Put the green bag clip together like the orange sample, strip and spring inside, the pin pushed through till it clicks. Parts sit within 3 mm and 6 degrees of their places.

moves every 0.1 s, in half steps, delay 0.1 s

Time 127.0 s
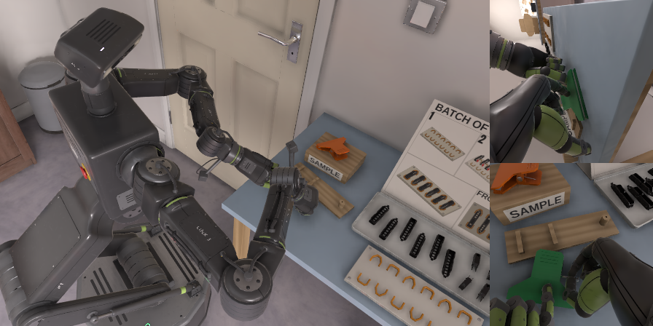C548 R545725422476588542597526501000t517537606i519551608m507544568r490541560l478540555e507674330 L529720439562564546440501580059t515504624i515403625m507456574r490460566l478461560e464689509

hold
hold
hold
hold
hold
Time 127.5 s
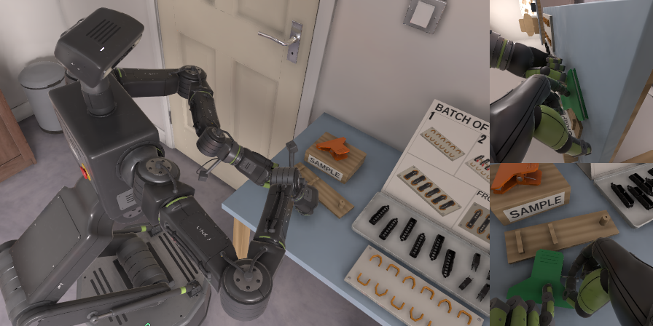C548 R545725422476588542597526501000t517537606i519551608m507544568r490541560l478540555e507674330 L529720439562564546440501580059t515504624i515403625m507456574r490460566l478461560e464689509

hold
hold
hold
hold
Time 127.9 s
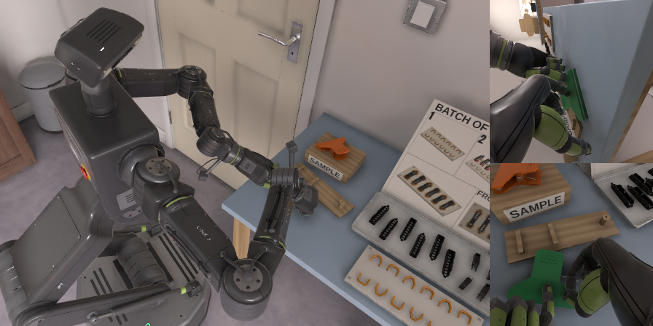C548 R545725422476588542597526501000t517537606i519551608m507544568r490541560l478540555e507674330 L529720439562564546440501580059t515504624i515403625m507456574r490460566l478461560e464689509

hold
Li503500500
R502500502t500501500i500499500
Rt500499500i500501500
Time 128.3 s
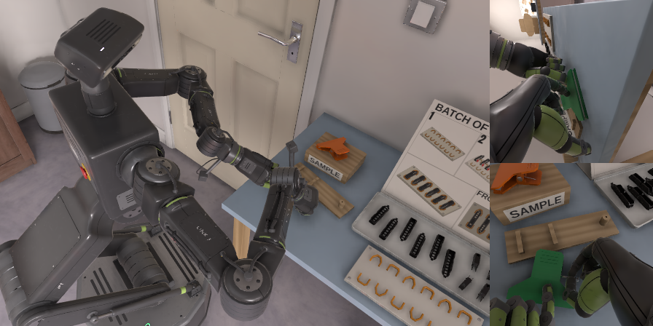C548 R545725422476588542597526501000t517537606i519551608m507544568r490541560l478540555e507674330 L529720439562564546440501580059t515504624i515402625m507456574r490460566l478461560e464689509

R502498502t500497500i500503500 Li502501501
Rt500495500i499505500
R500496502t501493502i499509500m500500502r500500502l500500502
R498480500t500494502m500499503r500498503
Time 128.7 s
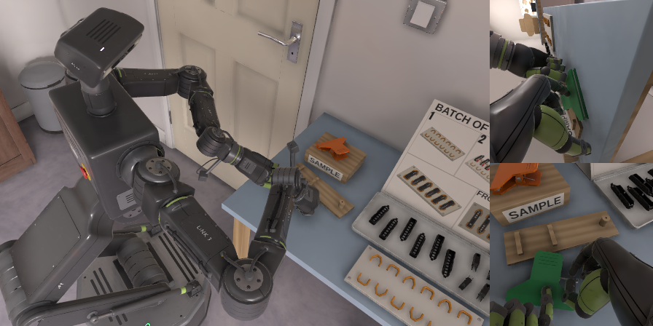C548 R546725422476588542597526501001t517533606i519554608m507544568r490541560l478540555e507674330 L529720439562564546440501580059t515504624i515403626m507456574r490460566l478461560e464689509

R497462495t500495500m500499504r500498503l500500503 L500500502
R493450473t500501499r500499503 L502492500501502504500
R485448448t500504499m499501503 L505482497499508504500
R481456426t500505500r500500502l500500501e427492451 L514476489496516509500
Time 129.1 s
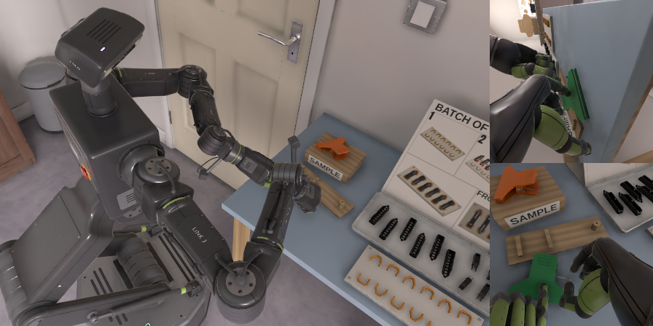C548 R545718419476588542597526501008t517529607i518561608m507543572r490539564l478540558e504672328 L529720439561565545440501580059t515504624i516403626m507456574r490460566l478461560e464688509

R480468418r500500502 L521476484495524513500i499500499
R482478430m500500501 L527482480493528514500i498500499
R486484452r500501501l501499501 L529488480491530516500e505464497
R493490477e471500487 L531492480493530516500i499499500e507450495
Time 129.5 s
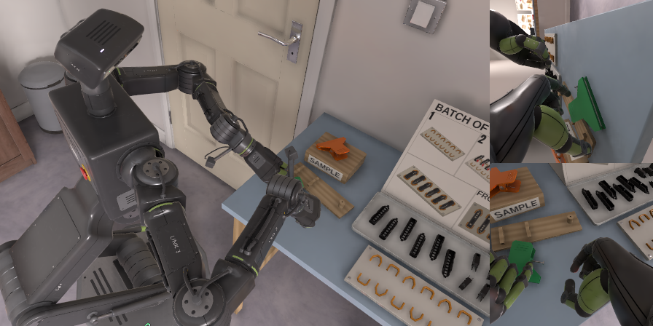C548 R541711401476588542597526501004t517533607i518561608m506543574r490540566l478540559e488671318 L534716434561573530457499590059t515504624i516404625m507456574r490460566l478461560e465684510

L531494480493528516500e509464484
Re498504500 L527504482493526516500e506486480
L521512484494522511500
R498500500 L511526492497512507500
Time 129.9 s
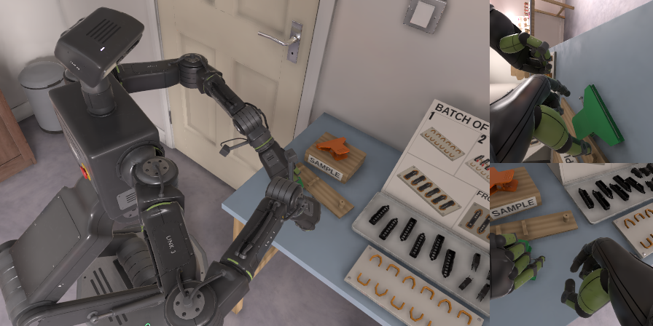C548 R541710400476588542597526501003t517534607i518561608m506543574r490540566l479539559e485670317 L541716429557581514476500597059t515504624i515403625m507456574r490460566l478461560e466677508

L502528498
L498526502
L498518502
hold
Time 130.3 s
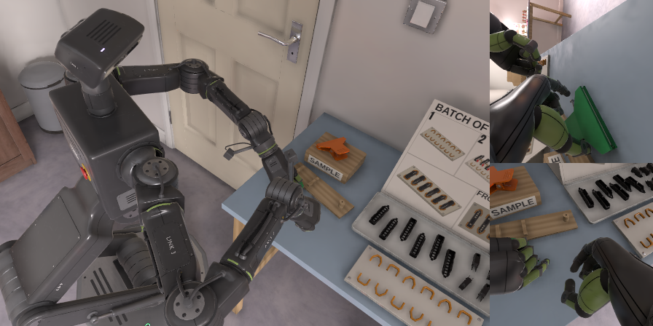C548 R541710400476588542597526501003t517534607i518561608m506543574r490540566l479539559e485671317 L542722428556582512479500598059t515504624i515403625m507456574r490460566l478461560e467680506

hold
hold
hold
hold
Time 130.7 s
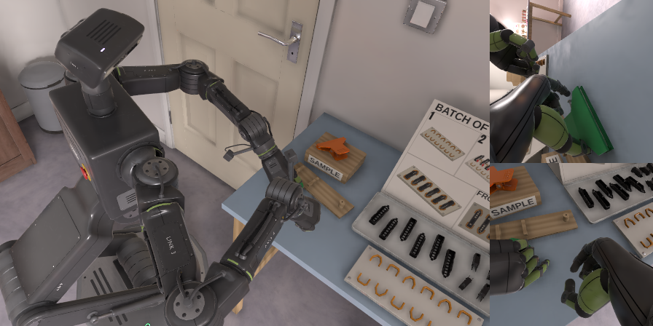C548 R541710400476588542597526501003t517534607i518561608m506543574r490540566l479539559e485671317 L542723428556582512479500598059t515504624i515403625m507456574r490460566l478461560e467681506

hold
hold
hold
L498498502502500500500t500492500i500508500
L498498502504498499500t500487500i500513500
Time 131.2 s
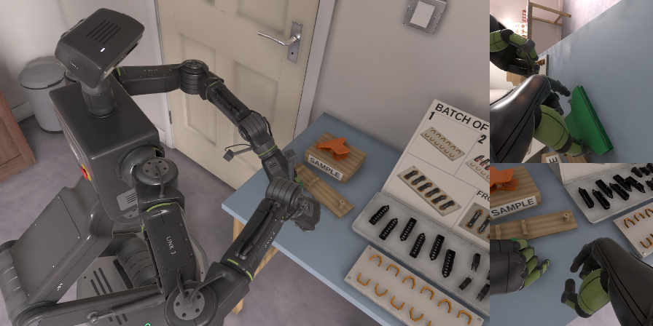C548 R541710400476588542597526501003t517534607i518561608m506543574r490540566l479539559e485671317 L542723428556582512479500598059t515504624i515403625m507456574r490460566l478461560e467681506

L500498502504498501500t500487500i500512500
L498498502504498501500t500496500i500501500
Lt500491501i500509501m500500499r500500499l500500499
L497498505t501478499i502523499m500500497r500500497l501499498
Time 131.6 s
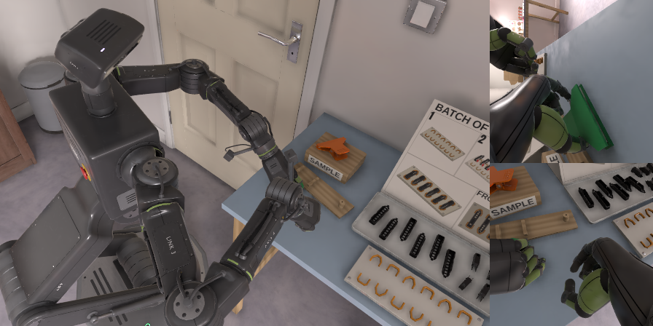C548 R541710400476588542597526501003t517534607i518561608m506543574r490540566l479539559e485671317 L542723429555582515478497597047t515496624i515411625m507456574r490460566l478461560e467680505

L497498507t502464495i503537494l501500497
L498496509t502461493i503539492m500500497r500500497l501499497
L497496507498500498500t503460490i504538490m500500497r500500497
L497498507t503460488i504537488m500500497r500500497l501500498
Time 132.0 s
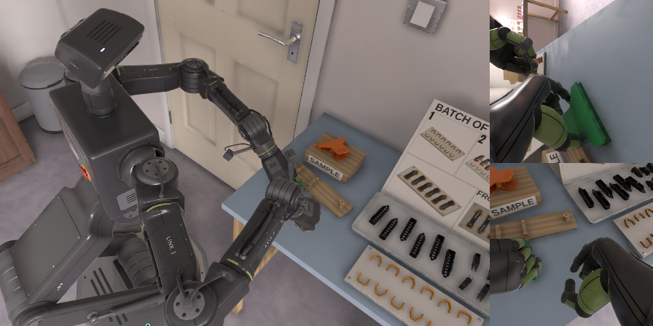C548 R541710400476588542597526501003t517534607i518561608m506543574r490540566l479539559e485671317 L542722430555582515478497597033t515487625i515421625m507456571r490460563l479461557e467680506

L497498507498500500500t503460488i505537488m500500497r500500497l500500498
L497498507498500500500t503461488i505538488m500500497r500500497l500500498
L497498507m500500497l500500498
L497498507m500500497r500499497l500499498
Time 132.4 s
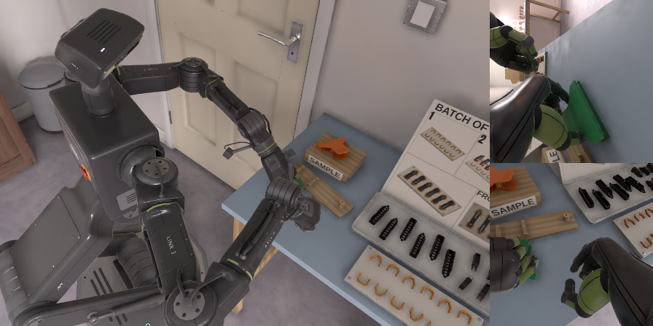C548 R541710400476588542597526501003t517534607i518561608m506543574r490540566l479539559e485671317 L541722431556582514477498597031t515485625i515421625m507456567r490460560l479460554e466680507

L497498507m500500497l500499498
L497498507t505462488m500499498
Lr500499499l500499499
Lt506462488m500499499l500499499
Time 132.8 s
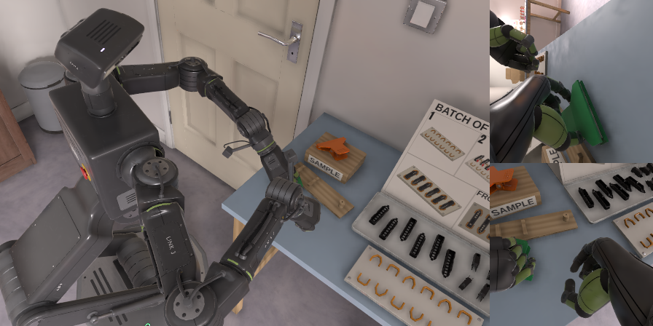C548 R541710400476588542597526501003t517534607i518561608m506543574r490540566l479539559e485671317 L541722432556582514477499597031t514485624i519421626m507456563r490459557l478459552e466680509

Lr500498499
Lt506461488
hold
Lt506461488
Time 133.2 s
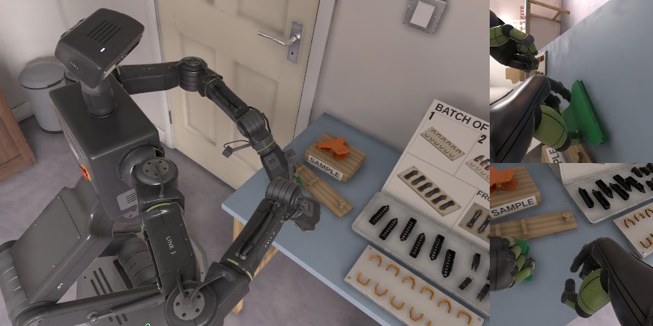C548 R541710400476588542597526501003t517534607i518561608m506543574r490540566l479539559e485671317 L541722432556582514477499597032t515485624i519421626m507455563r490458556l478458551e466680509

hold
hold
Lt504469492i499530492m500500499r499499499l500499499
Lt505463489i501536489
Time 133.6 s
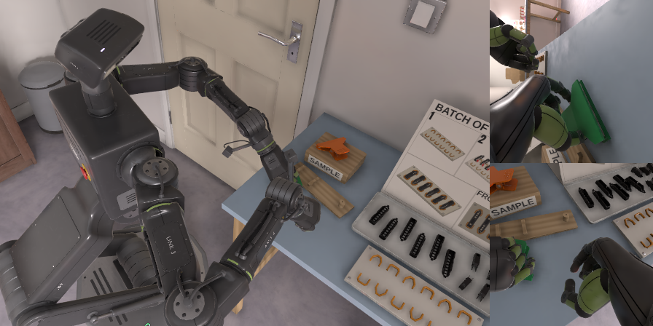C548 R541710400476588542597526501003t517534607i518561608m506543574r490540566l479539559e485671317 L541722432556582514477499597032t516485624i519421626m507455563r490457556l478458551e466680509

Lt504461488i502537488
Lt504461488m500500501l501501501
Lm500500501
L498500502t503461488
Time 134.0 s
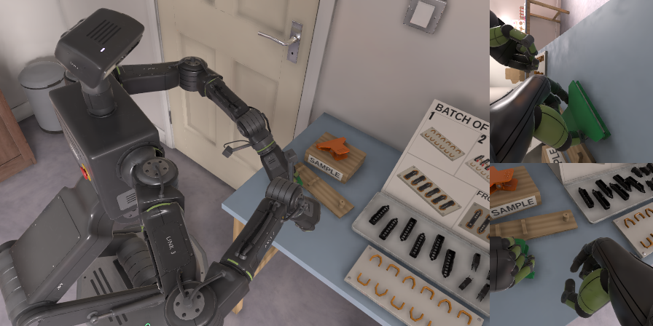C548 R541710400476588542597526501003t517534607i518561608m506543574r490540566l479539559e485671317 L541722432556582514478498597032t517485624i513422625m507455562r490457555l478458550e466680509

hold
hold
Lt502461488
hold
Li506535489
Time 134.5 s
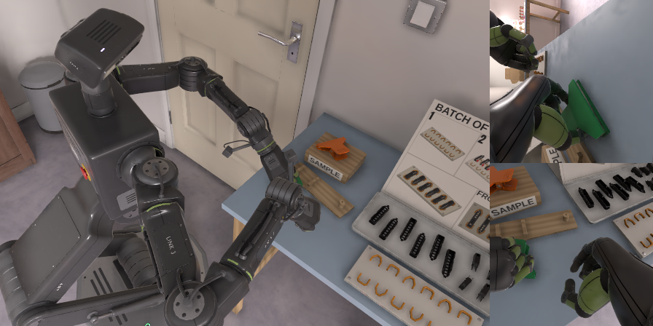C548 R541710400476588542597526501003t517534607i518561608m506543574r490540566l479539559e485671317 L541722432556582514478498597026t518481624i514426625m507455563r490456555l478458551e466680509

Lt501461487i507538487
hold
hold
Li507538486
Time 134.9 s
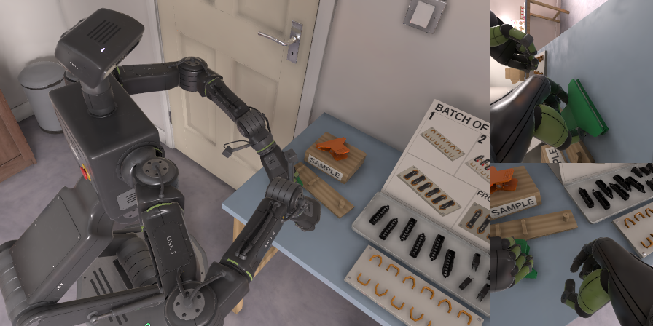C548 R541710400476588542597526501003t517534607i518561608m506543574r490540566l479539559e485671317 L541722432556582514477499597025t517481624i514425625m507455563r490456555l478458551e466680509

hold
hold
Lt500472492i505528492
Lt500492499i502509499
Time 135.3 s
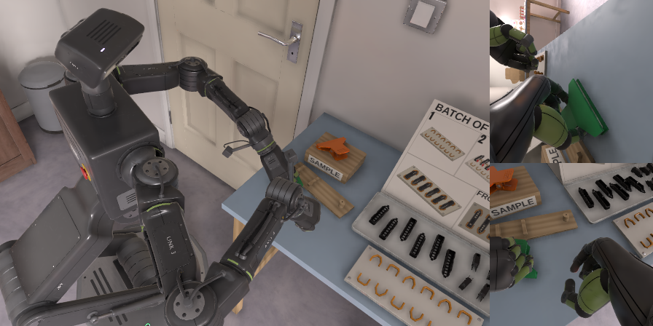C548 R541710400476588542597526501003t517534607i518561608m506543574r490540566l479539559e485671317 L541722432556582514477499597025t517481624i514425625m507455563r490456555l478458551e466680509

Lt500501500i500499500
Lt501503500i499497500
Lt500505500i499495500r500500501
Lt499513500i500487500m500501505l500501502
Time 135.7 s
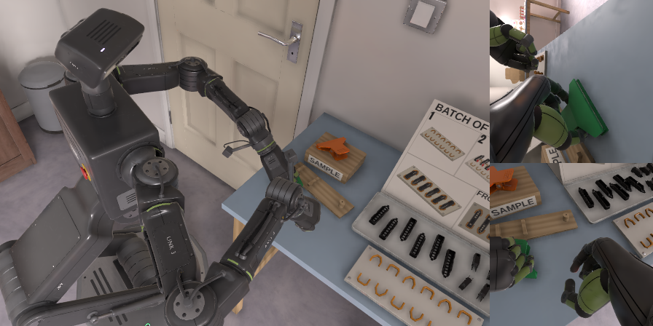C548 R541710400476588542597526501003t517534607i518561608m506543574r490540566l479539559e485671317 L541722432556582514477499597030t517484624i514422625m507455563r490456555l478458551e466680509

Lt498511500i501489500m500502507r500502506l501502505
Lt498506500i501495500m500501508r500503507l500501504
Lm500500506r500501504l501502504
Lt499499500m500500505r500500502l501502503
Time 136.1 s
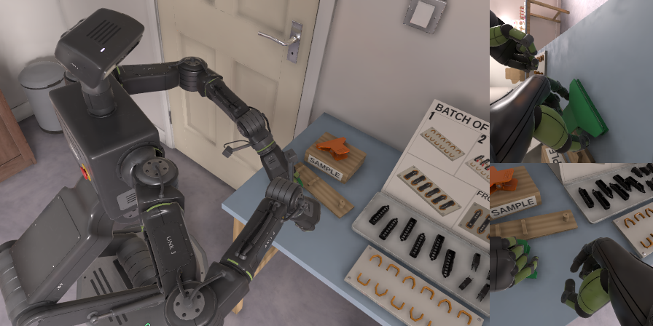C548 R541710400476588542597526501003t517534607i518561608m506543574r490540566l479539559e485671317 L541722432556582514477499597045t516494624i514412625m507457570r490459562l478460555e466680509

Lt500499500r500500502l501501503
hold
L498494500r500500502
L498482500r500500502l500500501
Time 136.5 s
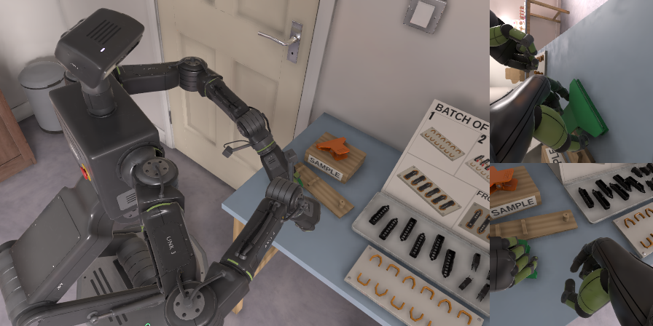C548 R541710400476588542597526501003t517534607i518561608m506543574r490540566l479539559e485671317 L541722432556582514477499597043t515493624i515413625m507457574r490459564l479461558e466680509

L496466501
L488450500
L475438497r500501501e500458508
L450442494e491436518
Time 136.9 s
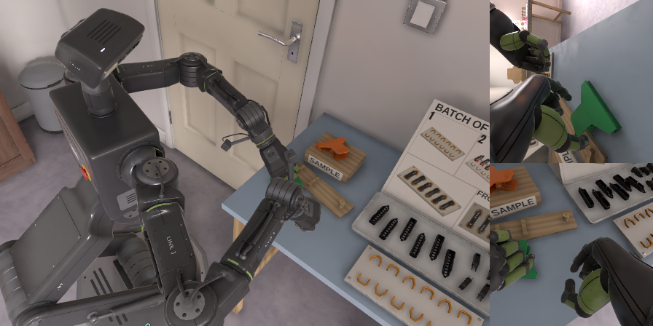C548 R541710400476588542597526501003t517534607i518561608m506543574r490540566l479539559e485671317 L539714432556582514478499597043t515493624i515413625m507457574r490459565l479462559e466677509

L431450491e488438521
L429458490e487456519
L435462491e488454513
L450470494e489452506
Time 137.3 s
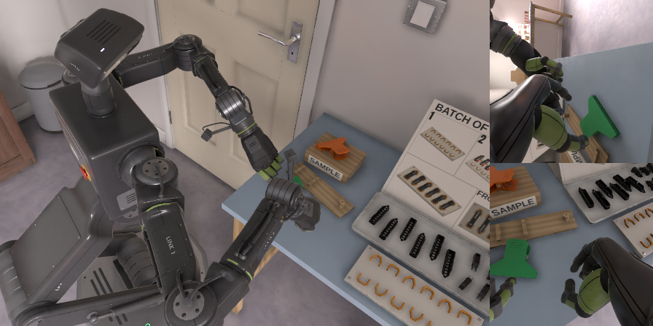C548 R540710400476588542597526501003t517534607i518561608m506543574r490540566l479539559e485671317 L525703430556582514478499597043t515493624i515413625m507457574r490460566l479462559e463665514

L464480495e492464502
L481490498e496484501
Le500496498
hold
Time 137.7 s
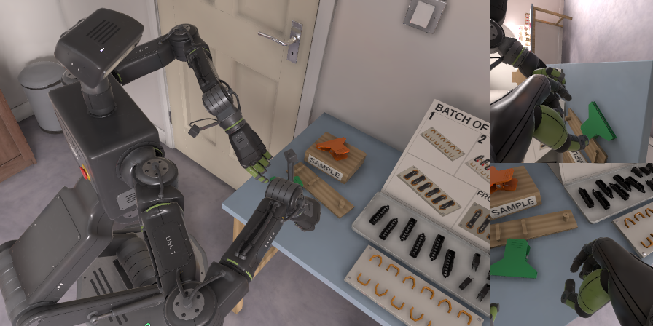C548 R540710399476588542597526501003t517534607i518561608m506543574r490540566l479539559e485671317 L519700429556582514477499597043t515493624i515413625m507457574r490460566l479462559e461657515

hold
hold
hold
hold
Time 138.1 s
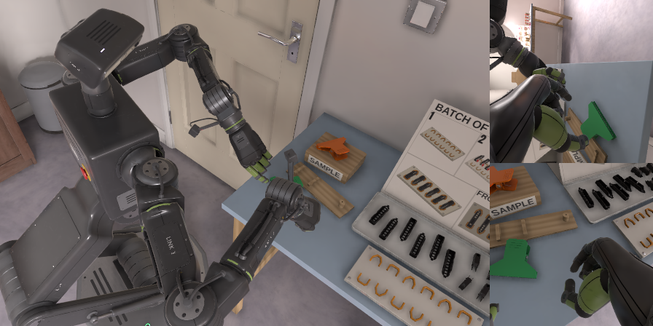C548 R541710400476588542597526501003t517534607i518561608m506543574r490540566l479539559e485671317 L519700429556582514477499597043t515493624i515413625m507457574r490460566l479462559e461657515

hold
hold
hold
hold
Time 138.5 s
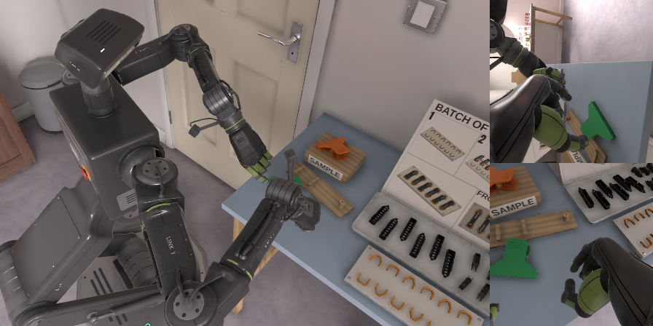C548 R541710400476588542597526501003t517534607i518561608m506543574r490540566l479539559e485671317 L519700429556582514477499597043t515493624i515413625m507457574r490460566l479462559e461657515

done
